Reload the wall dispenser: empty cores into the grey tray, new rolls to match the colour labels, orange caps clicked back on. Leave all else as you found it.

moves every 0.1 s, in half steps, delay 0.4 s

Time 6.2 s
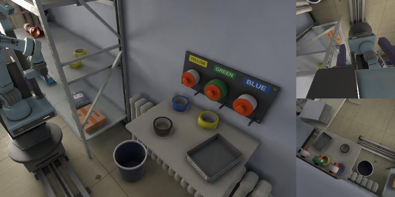C539 R362642461500600500427500431072e286599492

hold
B501500501
B505500503
B511500505
B516500508
B521500511
B526499514
B531498516
B536499519
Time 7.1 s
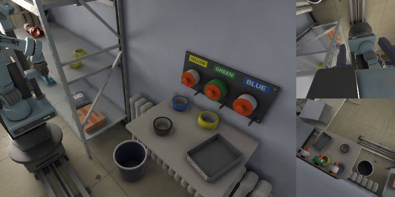C539 R364642461500600500428500431072e288599490

B541498521
B546496524
B550496526
B553495528
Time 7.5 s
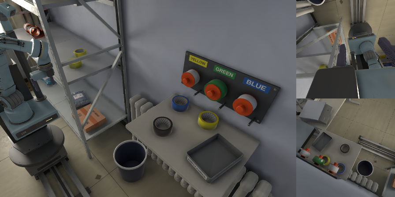C539 R373642457500600500431500428072e296599484

B556492529
B560491531
B563490533
B566487535
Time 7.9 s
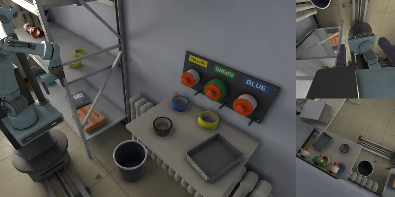C539 R390642451500600500436500423072e311599472

B567484535
B567482535
B569481536
B571479538
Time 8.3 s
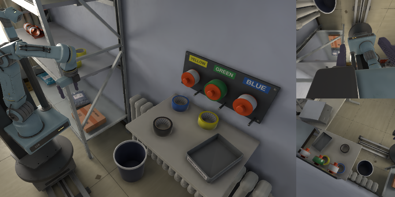C539 R411642444500600500444500417072e330599457

B570476539
B569473539
B568472538
B567471538
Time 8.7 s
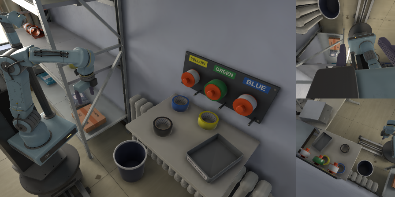C539 R434642434500600500453500412072e352599439

B564470537
B561468536
B558467535
B557467535
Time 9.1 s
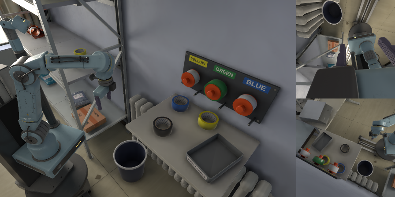C539 R457642425500600500464500407072e375599420

B553467534
B549467532
B545469530
B542470529
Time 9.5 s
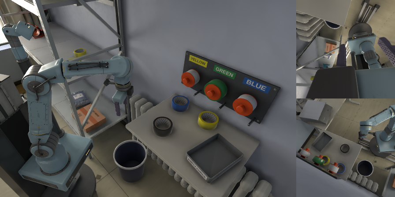C539 R477642416500600500474500403072e396599403

B538470527
B534472525
B531475522
B527477520
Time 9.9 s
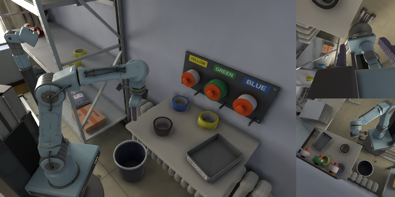C539 R493642410500600500484500401072e414599388

B523479518
B519482515
B515485513
B512488510
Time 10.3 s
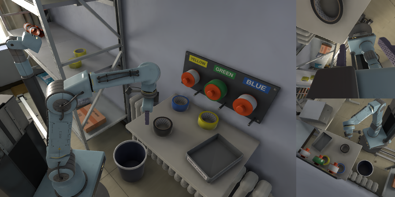C539 R504642405500600500491500400072e427599377

B509492507
B506495504
hold
hold
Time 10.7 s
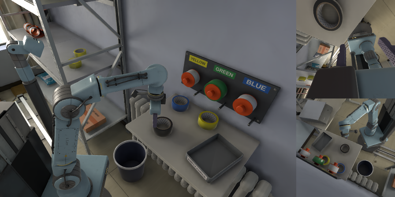C539 R510642401500600500496500400072e435599370

hold
hold
hold
R500498500
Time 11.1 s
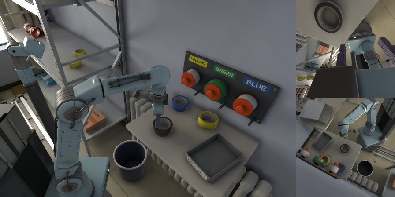C539 R512642400500600500498500400072e437599368

R500488500e500488500
R500476500e500474500
R500464500e500462500
R500454500e500458500
R500448500e502458501
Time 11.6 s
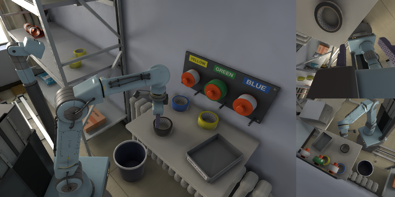C539 R512641401500600500497500400072e437599368

R500450500e502458501
R500456500e500458500
R500458500e500458500
R500460500e500460500
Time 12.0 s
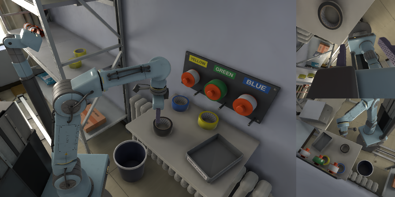C539 R512633401500600500497500400072e437592368

R500462500e500460500
R500462500e500460500
R500462500e500460500
R500458500e500458500
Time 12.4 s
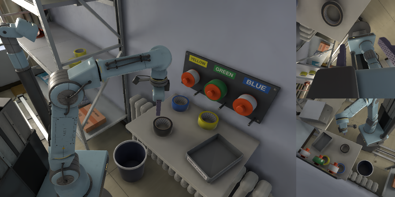C539 R512623401500600500497500400072e437582368

R500458500e500458500
R500460500e500458500
R500460500e500460500
R500462500e500460500
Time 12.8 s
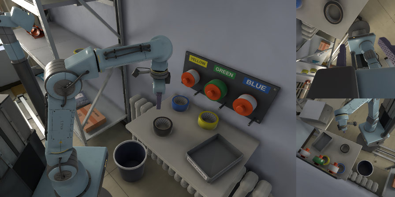C539 R512614401500600500497500400072e437574368

R500470500e500458500
R500484500e498470499
hold
hold
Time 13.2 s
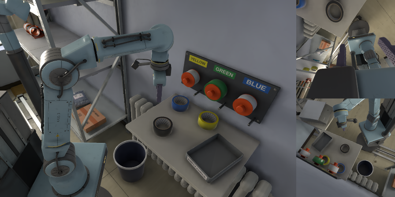C539 R512605401500600500497500400072e437565368

hold
hold
R500498500
hold
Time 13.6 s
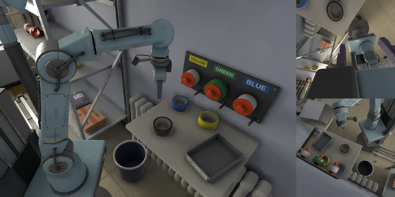C539 R512602401500600500497500400072e437559368

R502502501502500501500
R502506501502500504500
R503512502506500506500
R504516505507502507500
R506522506511502509500
R507526507514502511500e515506510
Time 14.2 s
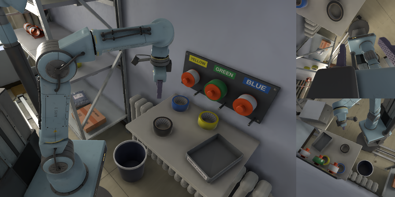C539 R512602401500600500497500400072e437559368

R510528506516502512500e519506515
R512530510518502513500e523508512
R515532510519506515500e526510512
R517534511522508514500e527512513
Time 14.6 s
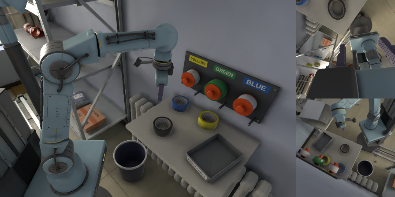C539 R513606402494600506496506400072e440560368

R518536513525508513500e526512514
R521534511526508512500e528512515
R529532511527510510500e530514517
R533532511528514508500e530516519
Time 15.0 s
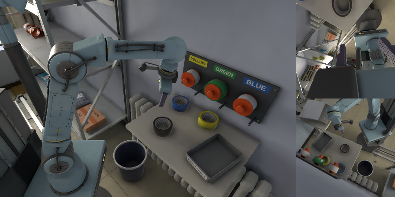C539 R516612403485597519493518402072e445561371

R537530509528516504500e529518521
R541526507526518500500e527518522
R546524503525520497500e527518522
R549520501526520493500e526518523
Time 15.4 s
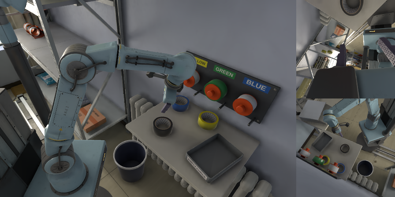C539 R521620406478590538484536408072e451564375

R553516495525522490500e524520525
R554514489522522488500e523520527
R556510486520524484500e522520528
R556504483518524483500e519520526
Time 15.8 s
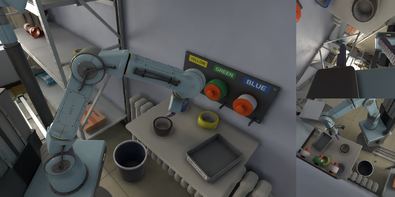C539 R530626408484580558473553420072e458568379

R553502479515522481500e517520525
R553498477512522477500e514520526
R551492476511522476500e512518526
R545488474508520477500e513518525
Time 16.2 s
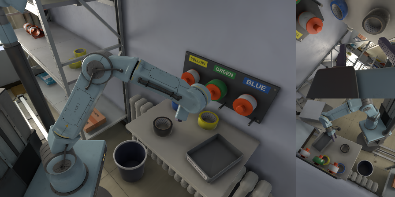C539 R541629406501569572467569435072e463573385

R542486472507520478500e511516524
R538486474504518479500e508516521
R532484475504516479500e506514520
R528482478503514481500e505512518
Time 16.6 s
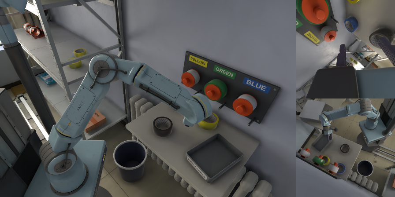C539 R553629401524560577470579447072e467577391

R522484481502512482500e504510517
R518486483500510486500e503510514
R513488487500508488500e502508511
R510490492501506491500e502506508
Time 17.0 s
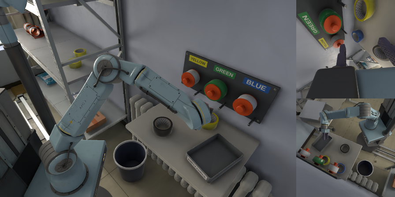C539 R561625396543551574477586454072e469581395

R506494494
hold
hold
hold
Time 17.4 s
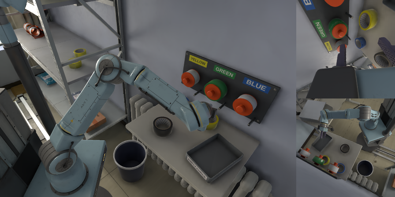C539 R565622392554545571484588456072e469583398

R510504499501500498500
R523508498505502496500
R543514496514506492500
R557516496523510491472
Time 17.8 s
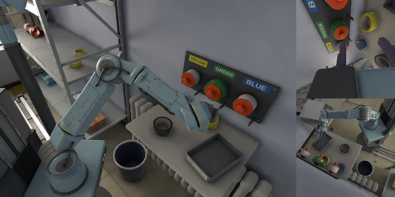C539 R566621391555544571485589456072e470583398

R566518497526512488500e550548499
R568516498527514487500e549552501
R568516501529514488500e548552499
R569514506529514488500
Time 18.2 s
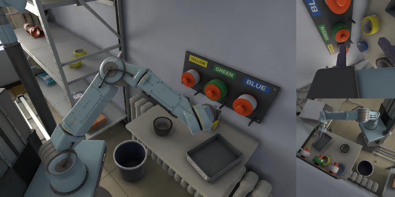C539 R571623391558539572487591461072e474586398

R567510514527512487500
R561506520525512487500
R544504521516508494500
R524500518507504497500
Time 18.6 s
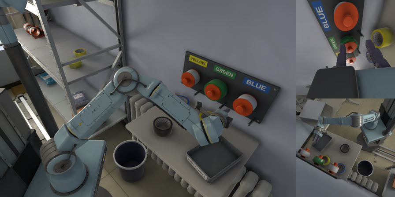C539 R586627391567518572492598482044e485597397

R511498509
hold
hold
hold
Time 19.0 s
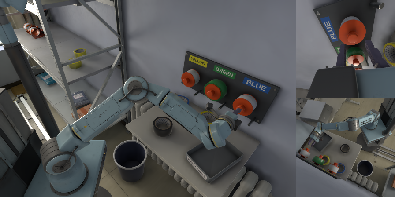C539 R598628395573501569499600499044e491605397

R510500518
R519500533
R526500538
R527500529e511522505
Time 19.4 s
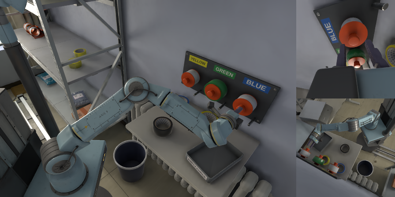C539 R599628396573500568500600500044e492606397

R522504518e510520504
R513506513500500500460e506514502
R505504503502500501460
R502506501500500500460
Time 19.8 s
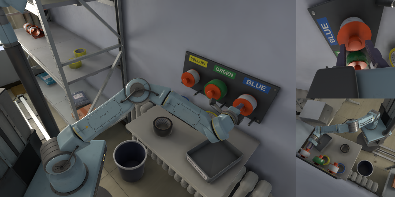C539 R604628402573500568500600500044e492608398

R500504500500500500462
hold
hold
hold
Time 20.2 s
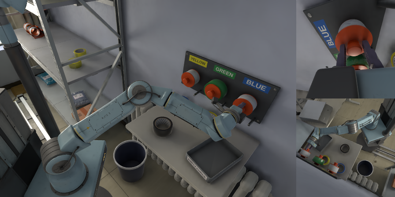C539 R606629404573500568500600500033e494611398

hold
R497496501
hold
hold
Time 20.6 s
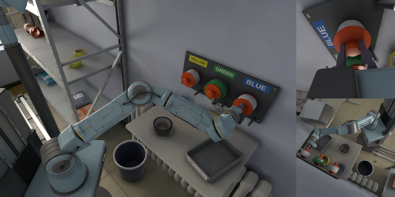C539 R606630404573500568500600500030e494612399

R492494495
R484496488
R474496477
R466498471500500500500
R457508468492500509500
R454518471484498518500e476470508
R453522480479498522500e475472513
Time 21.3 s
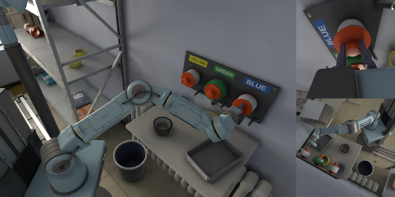C539 R605630403573501568499600500030e493610399

R457528489475500524500e473474516
R457530497474500526500e472478518
R458532499475498529500
R460534503475498529500
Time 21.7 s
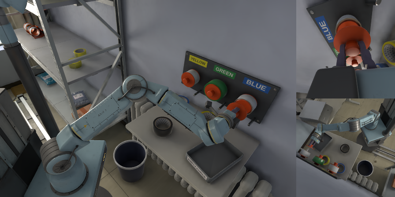C539 R596631396573509568493600494030e489604399

R461536506476500527500
R461536509476500527500
R461534509476500527500
R464536508474500526500
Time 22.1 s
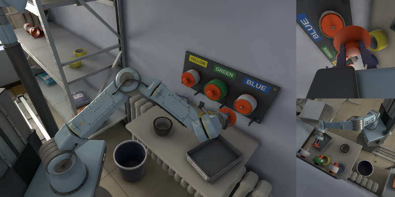C539 R586637395568535564474594476030e483599403

R465538511474498526500e485512531
R466538512476498527500e490516531
R465536514476500527500
R466536512476500527500
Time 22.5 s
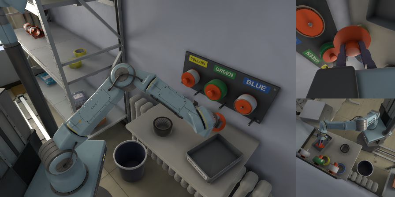C539 R578645396559559555456580460030e478597408

R466540512476498527500
R469540511476498527500
R471540512474500526500
R473540509474500526500
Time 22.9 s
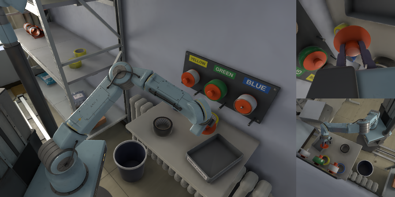C539 R570653398545579542442561446030e475600414

R474542507476500527500
R477542507476500527500e510542521
R479544508477500526500
R485550505480500520500
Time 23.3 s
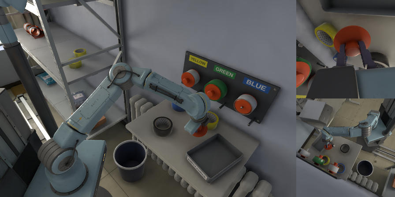C539 R563662401527593525432537436030e474604420

R490552501485498516500
R494546501
R497532501498500503500
R498520499
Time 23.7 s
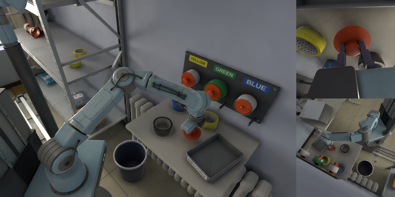C539 R558671403508599507427510432030e476613424

R500512500
R500504500
hold
hold
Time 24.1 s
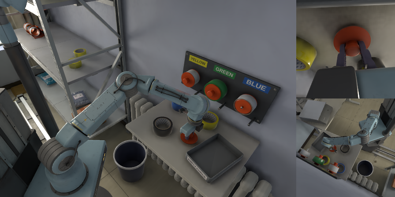C539 R556680403500600500427500431030e478619426

R503498502500500500513
R504496505
hold
R502498501
hold
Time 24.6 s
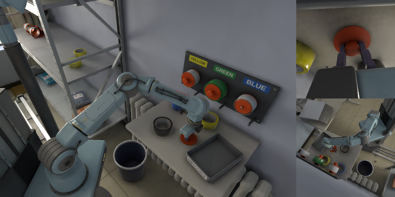C539 R556682403500600500427500431030e479619426

R500500500
hold
hold
hold
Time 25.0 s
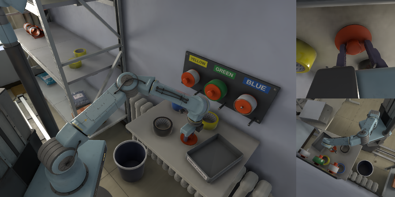C539 R557681403500600500427500431043e479619426

hold
R500502500
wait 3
R500488500
R502472501501500498500
R504452500505500496500e494476491
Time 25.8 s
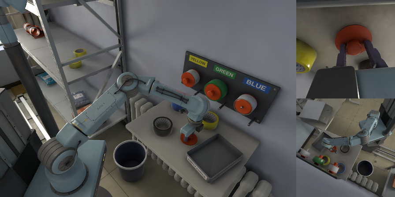C539 R557682403500600500427500431043e479620426

R508442503510500492500e490468489
R512442503516500482500e486460489
R517450503522500476530e482462491
R521456501523500474500
